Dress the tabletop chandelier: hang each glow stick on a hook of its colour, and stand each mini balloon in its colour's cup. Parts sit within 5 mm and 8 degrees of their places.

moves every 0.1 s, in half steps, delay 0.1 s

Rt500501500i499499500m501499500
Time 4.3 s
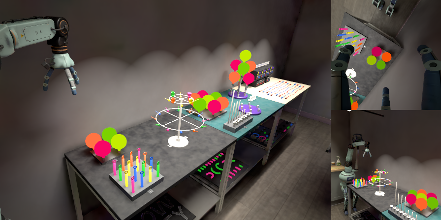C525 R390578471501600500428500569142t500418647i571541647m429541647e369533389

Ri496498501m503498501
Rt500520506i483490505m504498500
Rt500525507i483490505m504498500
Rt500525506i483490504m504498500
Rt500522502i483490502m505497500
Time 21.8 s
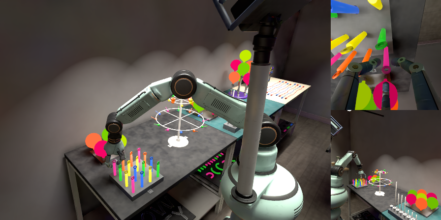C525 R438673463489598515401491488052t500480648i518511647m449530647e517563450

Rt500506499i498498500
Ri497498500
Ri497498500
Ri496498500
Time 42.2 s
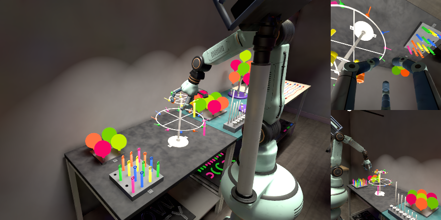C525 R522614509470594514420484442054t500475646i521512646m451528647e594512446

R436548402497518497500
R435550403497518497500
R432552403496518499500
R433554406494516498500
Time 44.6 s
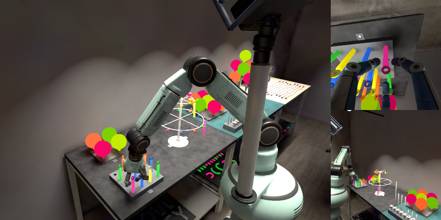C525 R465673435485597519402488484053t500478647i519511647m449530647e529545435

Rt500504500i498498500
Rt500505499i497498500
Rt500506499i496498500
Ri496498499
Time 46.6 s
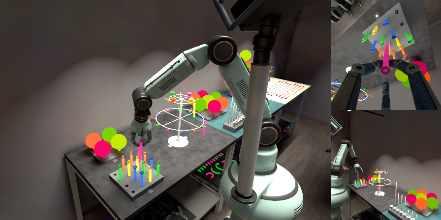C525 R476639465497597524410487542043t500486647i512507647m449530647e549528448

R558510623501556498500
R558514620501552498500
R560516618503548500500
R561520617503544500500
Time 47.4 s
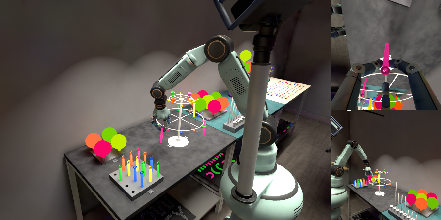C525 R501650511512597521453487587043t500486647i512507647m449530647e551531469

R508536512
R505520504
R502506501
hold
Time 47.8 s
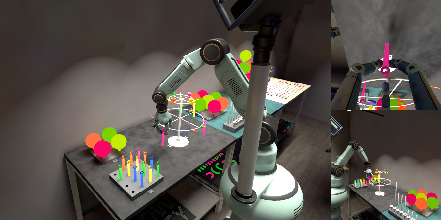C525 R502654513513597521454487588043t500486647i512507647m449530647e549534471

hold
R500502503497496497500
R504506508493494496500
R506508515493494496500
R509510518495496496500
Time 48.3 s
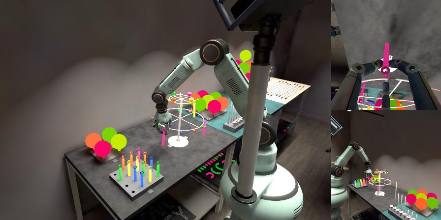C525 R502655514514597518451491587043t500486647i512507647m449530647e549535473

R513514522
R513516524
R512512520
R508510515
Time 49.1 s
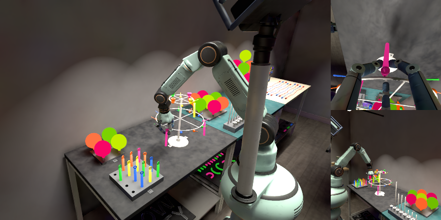C525 R506659521515597517450493586043t500486647i512507646m449530647e548537476

Rt500497499i503501500
hold
Rt500497499i503501500
Rt500497499i502502500
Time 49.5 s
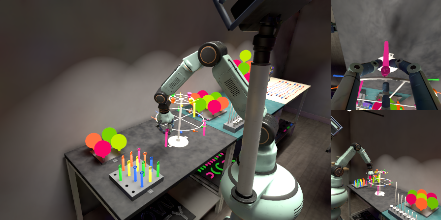C525 R506659520515597517450493586046t500483646i515508646m449530647e548537476

Rt500496500i502502500
Rt500494501i502502500
Rt500494501i503502500
Ri503502500
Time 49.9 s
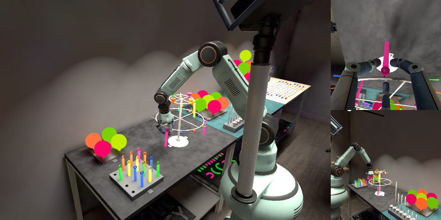C525 R506659520515597517450493586052t500477646i517510646m449530647e548537476

Ri503502500
Ri503502500
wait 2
R500486500
R498468499
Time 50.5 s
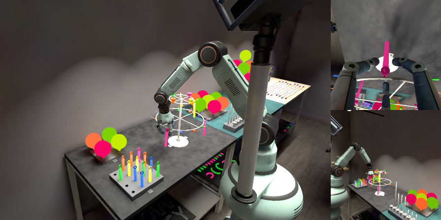C525 R506659520515597517450493586057t500475647i521512646m449530647e549536476

R495450493500498500500
R490440484500494500500
R475448452502482501500
R461466420503472500500
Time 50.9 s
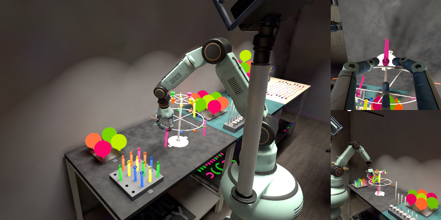C525 R505649519515597518448492585057t500475647i521513647m449530647e552532473

R453488395503464500500
R450506382503458500500
R451518378503456500500
R453524376503456503500
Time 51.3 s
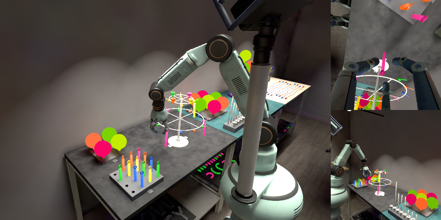C525 R495646498509597524427490568057t500475647i521513647m449530647e552529462

R457530377502458504500
R459534379500458503500
R459534379500458503500
R460538380500458503500
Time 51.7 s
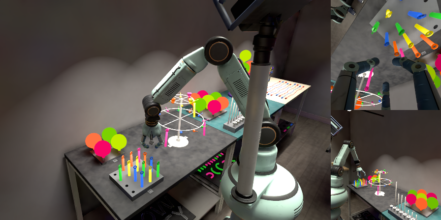C525 R484652471499596528409488540057t500475647i521513647m449530647e546530450

R464542394500462503500
R470548412500468503500
R483556446500482503500
R492560478499492502500
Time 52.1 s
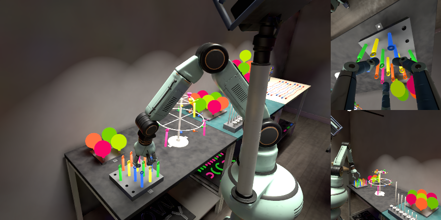C525 R476661447490596527402486513057t500475647i521513647m449530647e538536440

R498550496
R502538501
R502520501
R500506500
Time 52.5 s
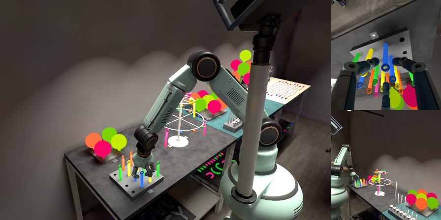C525 R475672444488596527402485510057t500475647i521513647m449530647e532542438

hold
hold
Rt500503501i498498501
hold
Rt500503501i498498501
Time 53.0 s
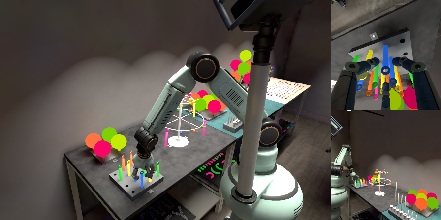C525 R475673444488596526402485510056t500476647i521512647m449530647e531542438

Rt500504501i497499501
Rt500504500i497499500
Rt500505499i497498500
Rt500506499i496498499
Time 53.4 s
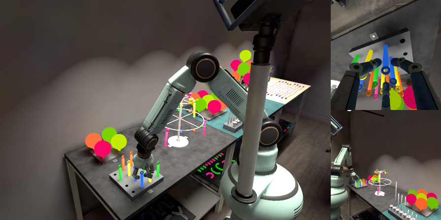C525 R475673444488596526402485510050t500481648i518510648m449530647e531542438

Ri496498499
Ri496498499
Ri497498499
Rt500502499i497497499
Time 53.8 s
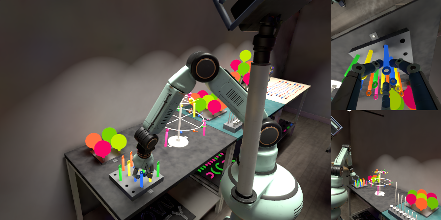C525 R475673444488596526402485510044t500486647i514509647m449530647e531542438

Ri497497499
R500498500t500503498
R500486500t500503498i497496499
R500466500t500503498
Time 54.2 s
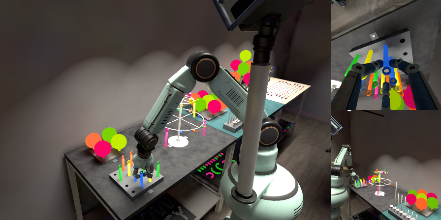C525 R475672444488596526402485510043t500486646i513508647m449530647e531542438

R502434501i496495498
R505408504
R514390514500504500500
R525382529500508500500
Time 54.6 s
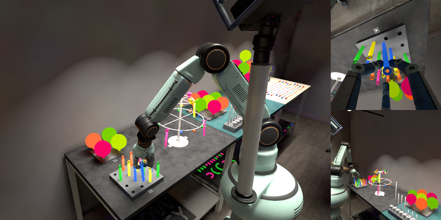C525 R476656445488596527402485510043t500486646i513508648m449530647e539534439

R544392550500512500500
R561412570501516498500
R574438586501520498500
R579468596498522499500
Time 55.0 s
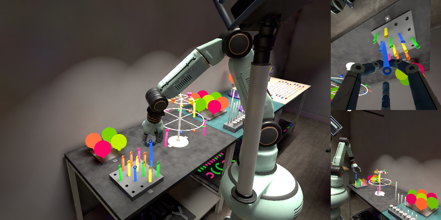C525 R487634457490596528403484520043t500486646i513508648m449530647e559522444

R582494601500524500500
R584512602501524498500
R585524604501524498500
R584534602501524498500
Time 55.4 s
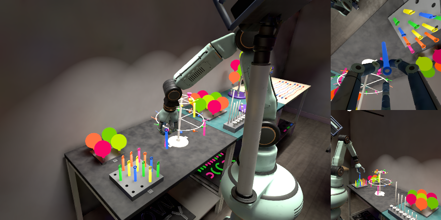C525 R508634482496596528409485538043t500486646i513508648m449530647e574516451

R581544600501524498500
R573552593501524498500
R555562578503518500500
R535566558503510500500
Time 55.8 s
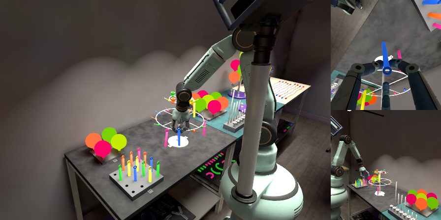C525 R523644500500596528416485551043t500486646i513508648m449530647e574517456

R517556533
R504540517
R500520506
R499506502
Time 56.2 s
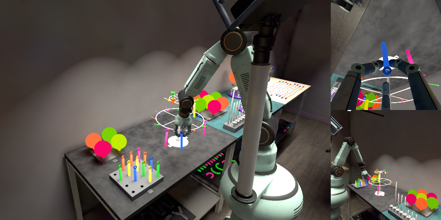C525 R526654506501596529417485553043t500486646i513508648m449530647e566522464

R500500500500502500500
R500500500
hold
hold
R502502504499498504500
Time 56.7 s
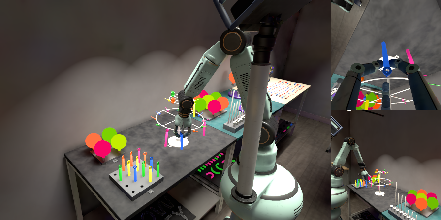C525 R526654506501596529417485554043t500486646i513508648m449530647e566522464

R502506510499496507500
R503508515499496507500
R502510520500498506500
R501512524
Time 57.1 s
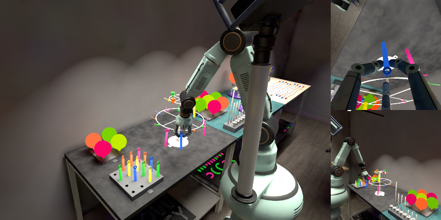C525 R526656509496596528417481552043t500486646i513508648m449530647e566522466

R499516526
R501514524
R500510518
hold
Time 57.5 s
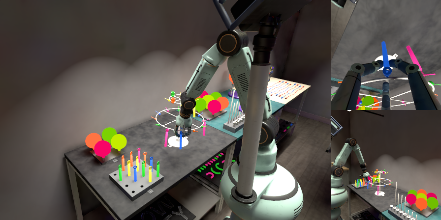C525 R526659513496596528417481552043t500486646i513508648m449530647e565524469

R500500503
hold
R500500500
Rt500497499i503501500
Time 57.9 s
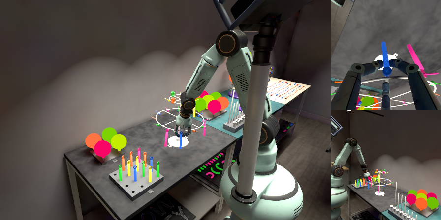C525 R526659515496596529417481552043t500486646i513508648m449530647e564525470

hold
Rt500497499
Rt500497499i502502500
Rt500494501i502502500
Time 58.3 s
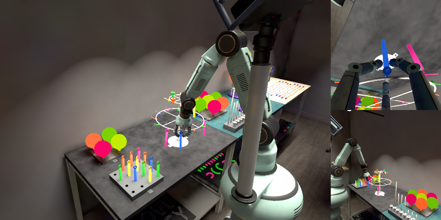C525 R526659515496596529417481552047t500483645i516509648m449530647e564525470

Rt500493502i502502500
Ri503501500
Ri503501500
hold
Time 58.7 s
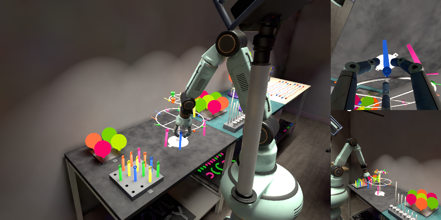C525 R526659515496596529417481552054t500476647i519511648m449530647e564525470

Ri502502499
Ri502502499
Ri502501499
hold
R500498500
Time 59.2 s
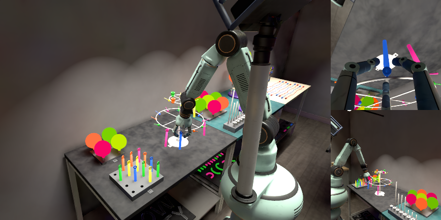C525 R526659515496596529417481552056t500476647i521512646m449530647e564525470

R500486500
R498470499
R495448496500502500500
R490430487500506500500
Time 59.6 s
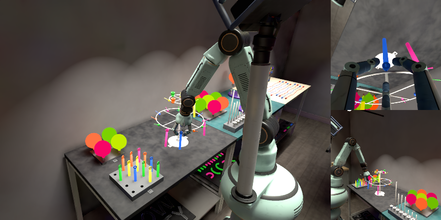C525 R526653514496596529417481553056t500476647i522512646m449530647e568522466

R471428460498518499500
R449436433496532499500
R428458418496546499500
R412480415496558499500
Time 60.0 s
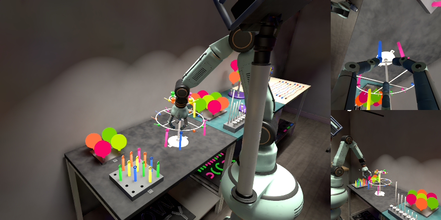C525 R518640504501596528428481567056t500476647i522512646m449530647e572518459

R401502424493570499500
R394518434492578501500
R387530441493584502500
R386536446493588505500
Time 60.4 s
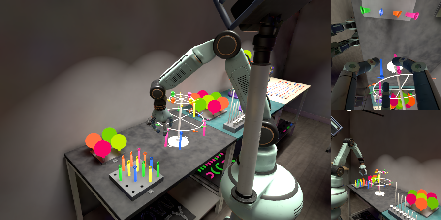C525 R493641486515597518482485597056t500476647i522512646m449530647e551528458

R385542453493590505500
R384546457495592506500
R385550460496592507500
R388554463498590509500
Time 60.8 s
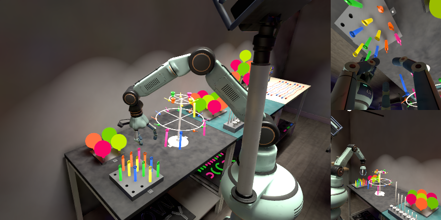C525 R468650476518598502548489587056t500476647i522512646m449530647e531546459

R401560469498580509500
R420568477499564507500
R453570487500540506500
R481568494500516503500
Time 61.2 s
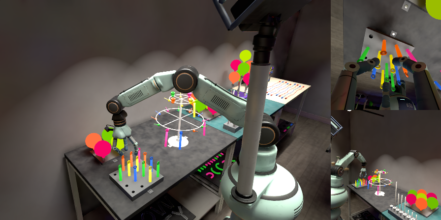C525 R451662470514599494582492557057t500476647i522512646m449530647e521561459

R494554500500504503500
R500540503
R500522503
hold
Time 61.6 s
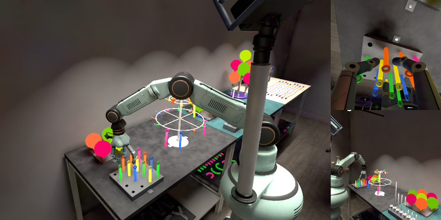C525 R450673470513599493584493554057t500476647i522512646m449530647e517569460

hold
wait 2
R501500498
hold
hold
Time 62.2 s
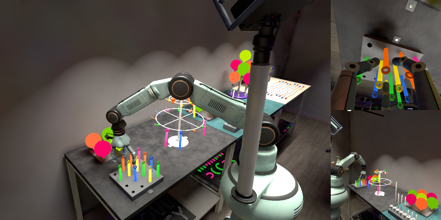C525 R450673470512599494584493554057t500476647i522512646m449530647e517568460

hold
Rt500503501i497499501
hold
Rt500503501
Rt500504500i498498500
Rt500505500i498498501
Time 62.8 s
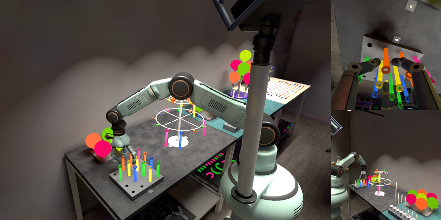C525 R450673470512599494584493554053t500479648i519511647m449530647e517568460

Rt500505499i498498500
Rt500505499i497498500
Ri496498499
Ri496498499
